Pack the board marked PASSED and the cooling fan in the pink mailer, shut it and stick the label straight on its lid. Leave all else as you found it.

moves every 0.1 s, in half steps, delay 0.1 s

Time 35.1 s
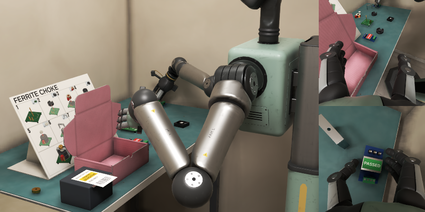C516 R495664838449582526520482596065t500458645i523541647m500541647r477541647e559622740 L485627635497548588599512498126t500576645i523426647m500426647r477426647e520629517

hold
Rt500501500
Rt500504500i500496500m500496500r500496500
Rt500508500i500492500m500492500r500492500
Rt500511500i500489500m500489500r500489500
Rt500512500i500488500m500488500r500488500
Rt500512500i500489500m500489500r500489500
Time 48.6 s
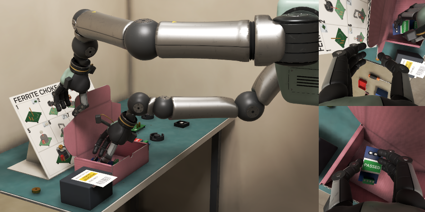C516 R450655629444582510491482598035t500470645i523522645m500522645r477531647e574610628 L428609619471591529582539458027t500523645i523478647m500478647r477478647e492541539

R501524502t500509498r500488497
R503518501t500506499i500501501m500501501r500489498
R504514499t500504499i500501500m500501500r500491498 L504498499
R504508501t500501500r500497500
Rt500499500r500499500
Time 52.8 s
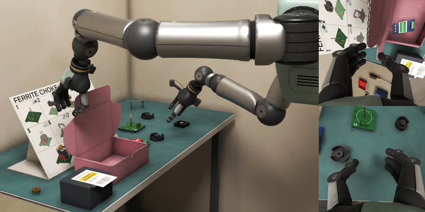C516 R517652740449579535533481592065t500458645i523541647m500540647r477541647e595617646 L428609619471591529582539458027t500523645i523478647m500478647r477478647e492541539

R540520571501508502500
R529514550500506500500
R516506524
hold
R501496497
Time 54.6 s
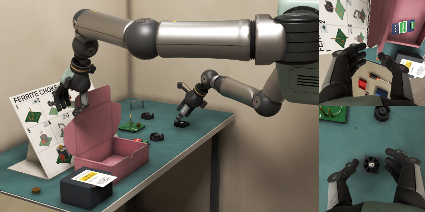C516 R523658756451579537538481591062t500460645i523540647m500540647r477540647e595614655 L428609619471591529582539458027t500523645i523478647m500478647r477478647e492541539

R500526500t500499500i500499500m500499500r500499500
R500524500500500500500
R501514497t500499500
R501502497
hold
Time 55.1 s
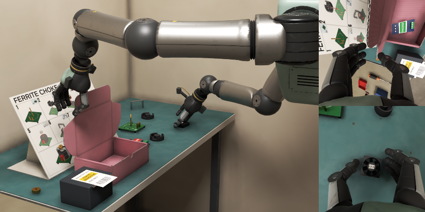C516 R523664757451579537538481591061t500460645i523539647m500539647r477539647e595614657 L428609619471591529582539458027t500523645i523478647m500478647r477478647e492541538

Rt500502500i500498500m500498500r500498500
Rt500505500i500495500m500495500r500495500
Rt500508500i500491500m500492500r500491500
Rt500511500i500489500m500489500r500489500
Rt500512500i500488500m500488500r500488500
Rt500502500i500499500m500499500r500499500
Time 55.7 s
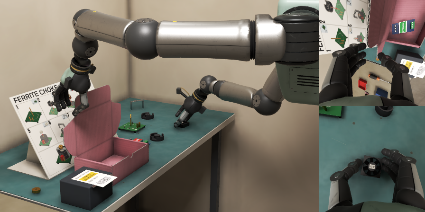C516 R523664757451579537538481591045t500467645i523530647m500530647r477531647e595614657 L428609619471591529582539458027t500523645i523478647m500478647r477478647e492541539

Rt500505499i500499499m500497499r500496499
Rt500511497i500497499m500494498r500494498
Rt500515496i500494498m500492498r500491498
Rm500491498
Rt500514496i500495499m500488497r500489498
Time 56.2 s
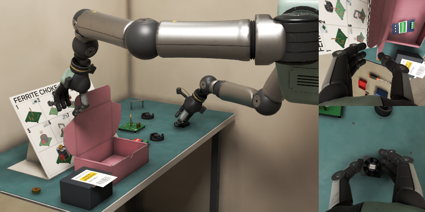C516 R523664757451579537538481591041t500471645i523523645m500530647r477530647e595614657 L428609619471591529582539458027t500523645i523478647m500478647r477478647e492541539

Rm500487497
Rr500488498
R501494497
R501476497
R499452498t500511498i500501501m500489498r500490498
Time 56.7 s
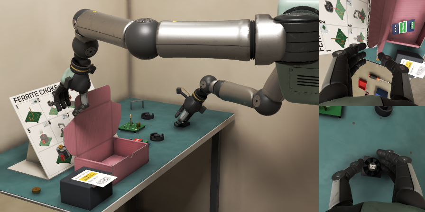C516 R523662757451579537537481591034t500473644i523520645m500524646r477531647e595614656 L428609619471591529582539458027t500523645i523478647m500478647r477478647e492541539

R496434493t500508498i500502501m500499500r500488497
R489432480500502500500m500504501
R472448452500504500500r500487497
R455466426500506500500m500503501
R447478408500506500500t500508498m500500501
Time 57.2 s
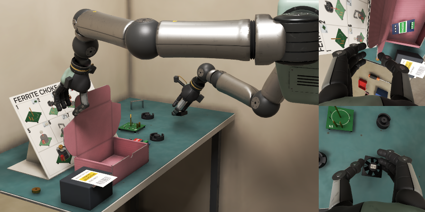C516 R517649748452579538540481590033t500473644i523521646m500524646r477531648e593615650 L428609619471591528582539458027t500523645i523478647m500478647r477478647e492541539

R446478404500506500500t500507498e521514474
R449480401500506500500
R452478402500506500500
R453478400498506501500
R453476400500504500500
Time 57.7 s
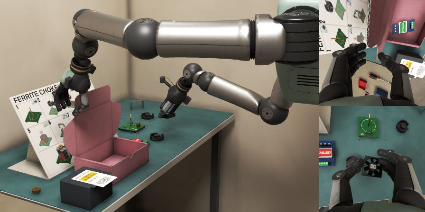C516 R503643722454579541545481587033t500473644i523521646m500524646r477531648e600619645 L428609619471591529582539458027t500523645i523478647m500478647r477478647e492541539

R455478399500504500500
R456478401500504500500
R456480401
R455480399500502500500
R455484399500504500500
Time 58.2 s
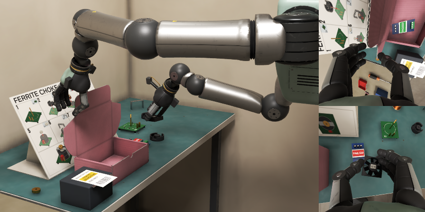C516 R491639698455579542548481586033t500473644i523521646m500524646r477531648e601617651 L428609619471591529582539458027t500523645i523478647m500478647r477478647e492541539

R455486399
R452488398
R450492398500502500500e439472505
R449498401e434472490
R446504404t500508498r500486496e433476467
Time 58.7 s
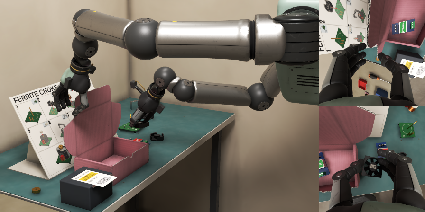C516 R477636671457579544551481584033t500473644i523521646m500523646r477531647e589610659 L428609619471591529582539458027t500523645i523478647m500478647r477478647e492541539

R443510407m500501500r500487496
R444518417
R455518437
R469514457t500510498i500499500m500499500r500486497
R485508480t500508498i500500499r500487497
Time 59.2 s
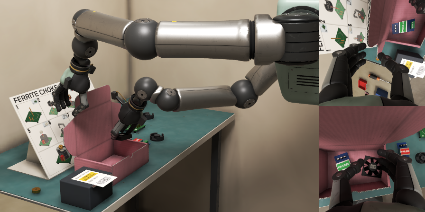C516 R462641649457579544550481584034t500473644i523521646m500524646r477531647e571604646 L428609619471591529582539458027t500523645i523478647m500478647r477478647e492541538

Rm500501500
Ri500501500
hold
hold
hold
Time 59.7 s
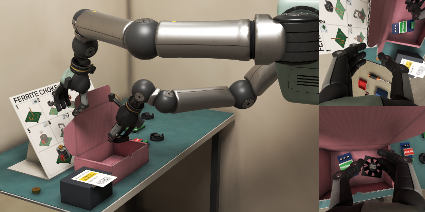C516 R461641649457579543550481585034t500473644i523522645m500524646r477531647e571604645 L428609619471591529582539458027t500523645i523478647m500478647r477478647e492541538

hold
hold
R505498503
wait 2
R502496499
R498506501
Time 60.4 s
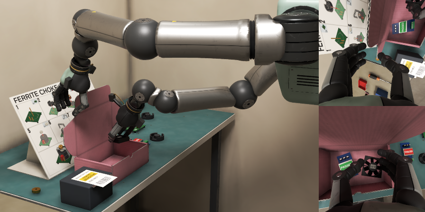C516 R462641649457579543550481585034t500473644i523522645m500524646r477531647e571604645 L428609619471591529582539458027t500523645i523478647m500478647r477478647e492541538

R494526502
R493544504500498500500
R489554506
R491558505
R492556502m500499501
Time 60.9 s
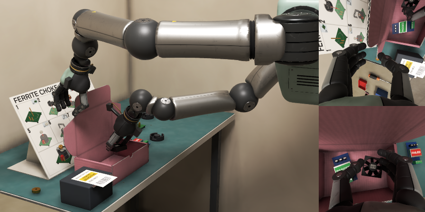C516 R459652650456579543549481585034t500473644i523522645m500524646r477531647e571606640 L428609619471591529582539458027t500523645i523478647m500478647r477478647e492541538

R497544503t500510497i500499499m500499500r500486496
R501530502t500511497i500498500m500498500r500485496
R502520499t500510498i500499500m500499500e497498497
R504518499t500507498i500501500m500501500r500487497
R503512503t500504499i500501500m500501500r500493499
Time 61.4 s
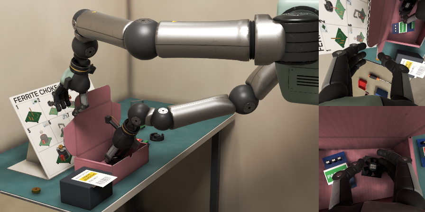C516 R458662650456579543549481585034t500472645i523521645m500524646r477531647e571606636 L428609619471591529582539458027t500523645i523478647m500478647r477478647e492541538

Rt500501500m500500501r500500501
R503502501t500499500m500500501r500501500
R503502501i500501500m500501501
Rt500499500i500502500m500502500r500500499
Rt500499500r500501500
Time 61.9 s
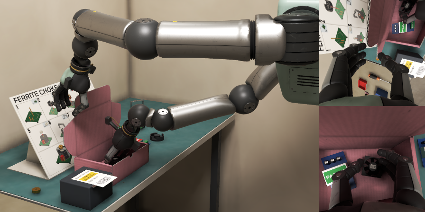C516 R458662650456579543549481585036t500471645i523522645m500525646r477533647e571606636 L428609619471591529582539458027t500523645i523478647m500478647r477478647e492541539

Rt500495499i500506500m500507500r500505499
Rt500492500i500511501m500513501r500508500
Ri500511501m500514501r500505500
Rm500512501r500501500
R504488501m500503501r500498500
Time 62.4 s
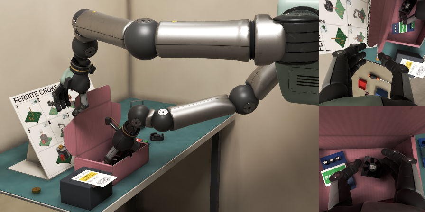C516 R458663651456579543549481585054t500465645i523532646m500537646r477539647e571606636 L428609619471591529582539458027t500523645i523478647m500478647r477478647e492541539

R506466498m500498500r500497500
R509440495m500496500
R518420492r500498500
R527418491502494499500t500503500i500497501m500498500r500497500
R530428497506484498500t500507500i500494501m500495500r500494500
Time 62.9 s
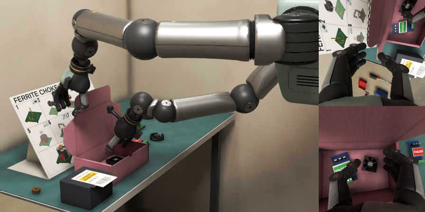C516 R461648649455579542548481586055t500463645i523534646m500536647r477536647e573606642 L428609619471591529582539458027t500523645i523478647m500478647r477478647e492541538

R530446503508474498500t500510500i500491500m500492500r500491500
R526466510510468497500t500511500m500489500r500489500
R521480514510466497500t500505500i500494500m500489500r500495500
R520482517512464498500t500505500i500495500m500495500r500494500
R521480519513464500500t500501500i500499500m500499500r500499500
